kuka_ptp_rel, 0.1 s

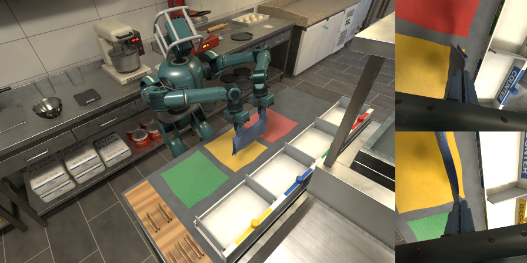R joints 114 19 -104 81 -78 82 149, 541 -62 190, 22 -1 -98, 98 3 22, 2. L joints 110 27 -98 86 -83 86 149, 538 110 189, 20 1 -98, 98 2 20, 2. Torso joints 355. Base. Camera 1043 -642 876, -62 43 -65, 63 77 -9

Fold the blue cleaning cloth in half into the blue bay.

R: PTP_REL {A1 0.10, A2 0.03, A3 -0.24, A4 -0.75, A5 -1.14, A6 -0.67, A7 -0.43}
R: GRIP(3.6)
L: PTP_REL {A1 -0.11, A2 -1.03, A3 -0.08, A4 -1.41, A5 -1.21, A6 -0.93, A7 -0.46}
L: GRIP(3.8)
